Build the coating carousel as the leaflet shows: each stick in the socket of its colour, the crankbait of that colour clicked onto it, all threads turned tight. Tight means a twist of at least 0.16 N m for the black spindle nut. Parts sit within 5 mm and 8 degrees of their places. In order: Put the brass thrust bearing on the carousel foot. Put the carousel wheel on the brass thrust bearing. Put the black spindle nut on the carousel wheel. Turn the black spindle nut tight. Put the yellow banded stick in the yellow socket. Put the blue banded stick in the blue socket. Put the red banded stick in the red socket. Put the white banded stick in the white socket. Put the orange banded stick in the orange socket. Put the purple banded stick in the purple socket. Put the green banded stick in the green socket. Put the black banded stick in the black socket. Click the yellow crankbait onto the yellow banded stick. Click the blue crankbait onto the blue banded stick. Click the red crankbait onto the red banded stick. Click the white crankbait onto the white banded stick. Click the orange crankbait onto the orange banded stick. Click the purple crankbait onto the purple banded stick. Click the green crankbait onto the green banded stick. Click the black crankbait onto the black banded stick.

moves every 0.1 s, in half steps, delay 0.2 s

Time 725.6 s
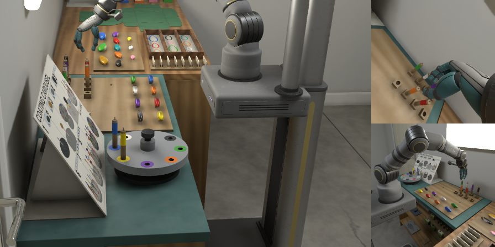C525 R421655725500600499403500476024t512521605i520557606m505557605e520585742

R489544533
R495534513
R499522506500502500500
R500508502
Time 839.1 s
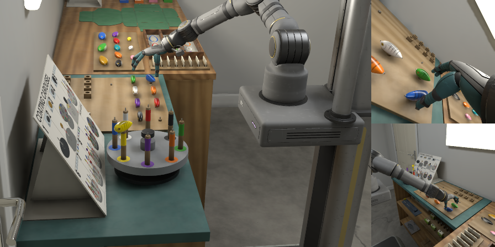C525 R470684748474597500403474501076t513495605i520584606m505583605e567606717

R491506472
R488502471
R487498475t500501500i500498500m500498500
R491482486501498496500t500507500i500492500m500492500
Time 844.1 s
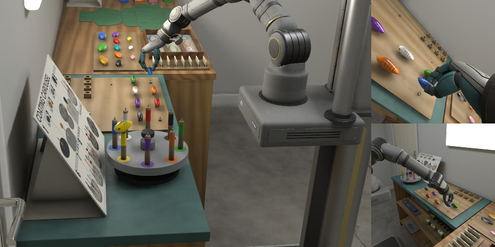C525 R474677740500600500401500488011t513528604i520551605m506552605e556592707

R486462348500456500500
R485462344498456500500
R485464344498454498500
R485462344498454498500
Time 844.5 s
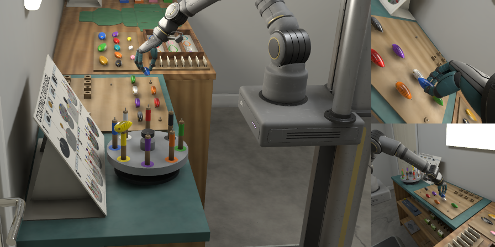C525 R472671719500600501406500467011t513528604i520551605m506552605e557584701

R485462344500454500500
R487462344500456500500
R487462344500456500500
R485462344498456500500
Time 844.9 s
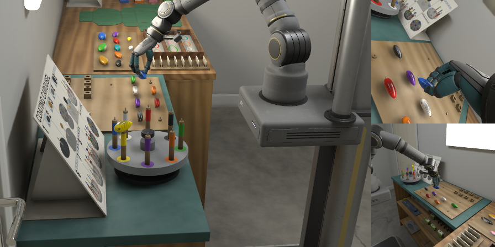C525 R469665695500600501416500445011t513528604i520551605m506552605e556579695

R485462342498454500500
R485462344498456500500
R485462344500456500500
R485462344500456500500
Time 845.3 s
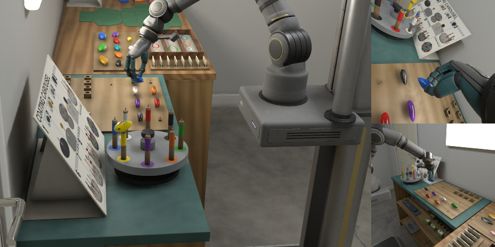C525 R467660671500600500431500427011t513528604i520551605m506552605e552577689

R487462344500456500500
R487462344500456500500
R487462344500454500500
R485462344500454500500
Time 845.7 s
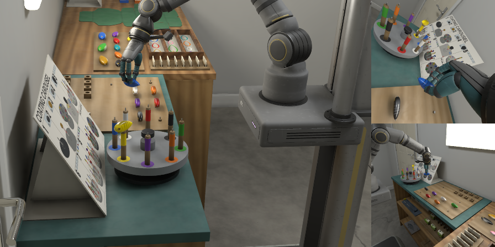C525 R465654648500600501450501414011t513528604i520551605m506552605e546577682

R485462344500454500500
R485464344498456500500t500504499
R487468344498456500500
R486476346498458500500
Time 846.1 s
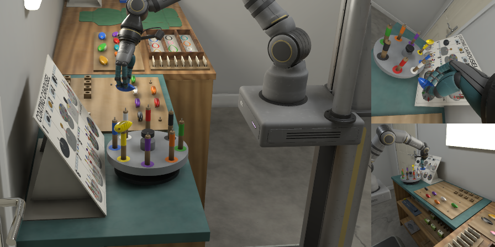C525 R462648624500600501472501404011t513528604i520551605m506552605e536581674

R487486352500458500500
R488502375500466502500
R493516405500472502500
R496532440
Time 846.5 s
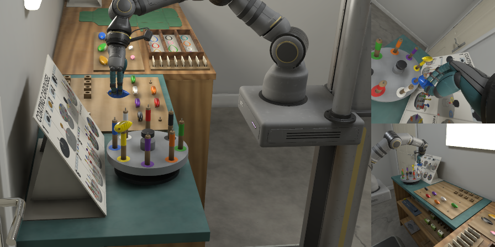C525 R460645603501600501492501400011t513528604i520551605m506552605e529588664

R498540467500490500500
R499534485
hold
hold
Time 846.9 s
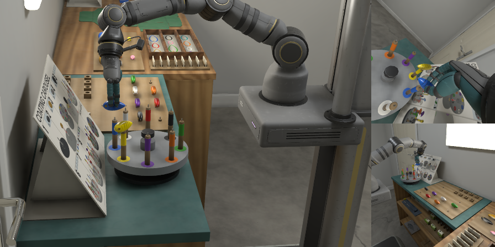C525 R459648591500600501504501400011t513528604i520551605m506552605e523595655

hold
hold
hold
hold
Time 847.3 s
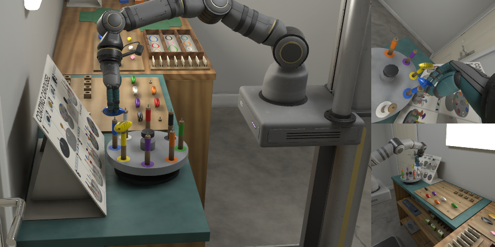C525 R459651590500600501505501400011t513528604i520551605m506552605e523597654

hold
R499498504
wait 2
R501500504500502502500
R503502505500506502500
R505504505
R504504503
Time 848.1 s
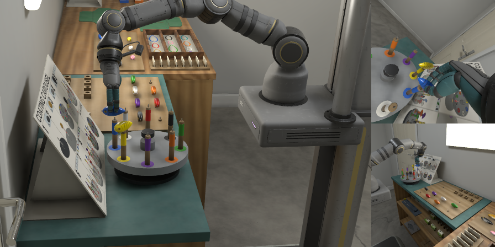C525 R459651590500600501505501400011t513528604i520551605m506552605e523596655

R502508502
R500510500
R500510502
R500510502
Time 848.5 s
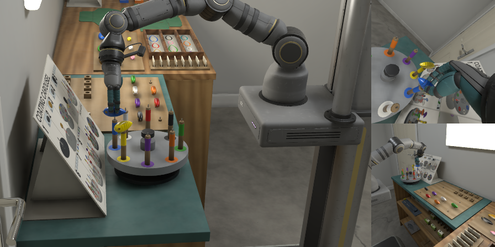C525 R460652591499600501502501400011t513528604i520551605m506552605e524595656

R500508502
R500498502
hold
hold
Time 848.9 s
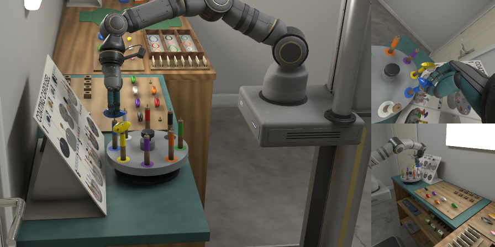C525 R460653591499600501502501400011t513527604i520551605m506552605e523596656

hold
R500500500
hold
hold
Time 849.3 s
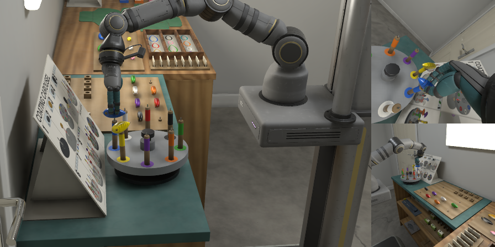C525 R460653591499600501502501400011t513527604i520551605m506552605e523595656

R500496502
R500492502
hold
hold
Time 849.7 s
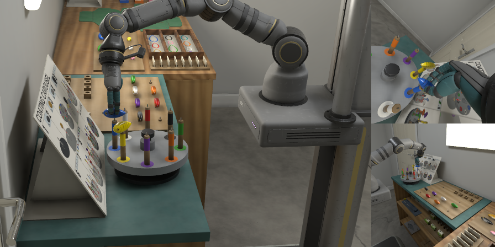C525 R460653591499600501502501400011t513527604i520551605m506552605e523596656

hold
hold
R502498500
R502496500
